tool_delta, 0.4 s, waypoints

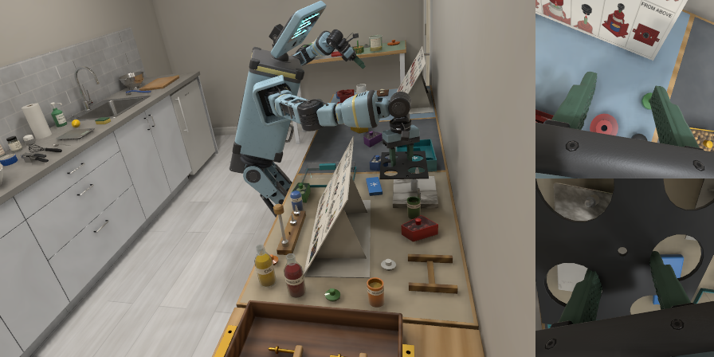R 354 665 1272, 0 100 -1, -99 0 -12, 47. L 426 543 2243, 64 77 -6, -11 1 -99, 56. Base. Camera 1682, -8 45 89, 98 17 0

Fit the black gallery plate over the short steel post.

R455445552501500502486 L500500500 B500500500
